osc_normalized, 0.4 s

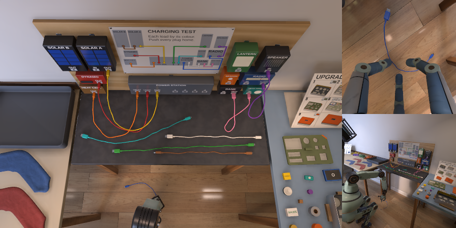R 386 -9 217, -13 23 -96, 86 51 0, 38, tips 0 -27 146, 23 13 147, -23 14 146. Base. Camera 424 -136 1877, 35 3 -94, 9 -100 1

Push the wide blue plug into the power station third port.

[-0.113, -0.018, -0.238, 0.035, 0.035, 0.308, 0.47, 0.000, 0.000, 0.000, 0.000, 0.000, 0.000, 0.000, 0.000, 0.000, 0.000, 0.000, 0.000]
